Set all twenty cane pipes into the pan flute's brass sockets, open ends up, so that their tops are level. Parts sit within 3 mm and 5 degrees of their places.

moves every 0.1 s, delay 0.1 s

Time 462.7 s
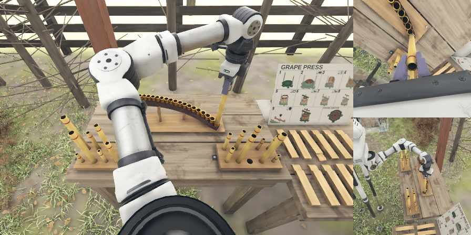C548 R546600371500600500559500580019e466552330 E500549

R500501500
hold
R501501500500500500519
hold
hold
hold
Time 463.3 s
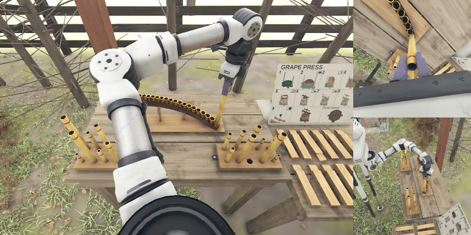C548 R546600371500600500559500581019e466552330 E500549

hold
hold
R498500501
R489499505
R478498509
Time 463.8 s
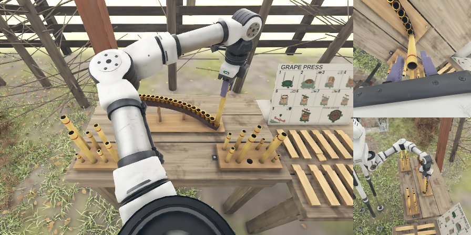C548 R545601371500600500559500580038e466553330 E500549

R466498507
R459498502
R453498496500499500500
R450497492
R447497489500499500500
